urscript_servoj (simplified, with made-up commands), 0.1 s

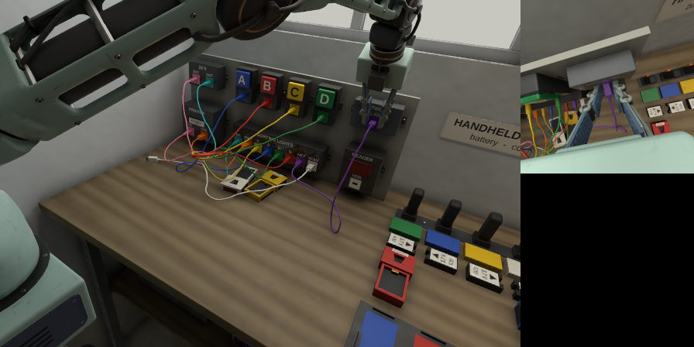R joints 42 56 42 51 -27 55 -14, 756 -267 1059, 48 2 -88, 3 -100 0, 25. Torso joints 365. Base. Camera -10 -394 1307, 75 42 -52, 53 -84 8
servoj([0.7294, 0.9819, 0.7401, 0.8837, -0.4746, 0.9567, -0.2504])
rq_move(208)
set_torso([0.365])
set_base([0.000, 0.000, 0.0000])

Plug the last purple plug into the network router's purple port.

servoj([0.7458, 0.9589, 0.7443, 0.9167, -0.4684, 0.9495, -0.2475])
set_base([0.000, 0.000, 0.0006])
